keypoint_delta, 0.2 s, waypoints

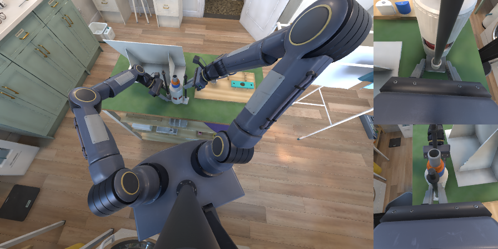R -2 544 456, -70 71 13, 18 0 98, 10. L -121 680 485, 69 70 -17, -24 0 -97, 51. Base. Camera 698, 0 92 38, 100 0 0

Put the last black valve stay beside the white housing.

R504494499499500489503500511 L500501499503501511498501492 B501500500
